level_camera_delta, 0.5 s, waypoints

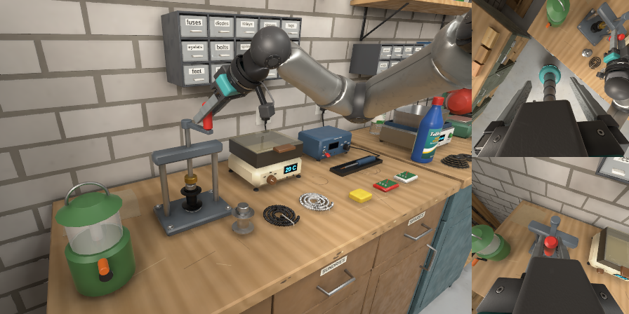R -74 155 611, -59 65 49, 64 0 77, 22. L -57 -63 321, 0 100 0, 24 0 97, 80. Camera 461, 0 39 92, 100 0 0

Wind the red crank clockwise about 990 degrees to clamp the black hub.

R400499484500498500488 L499500499500500500500
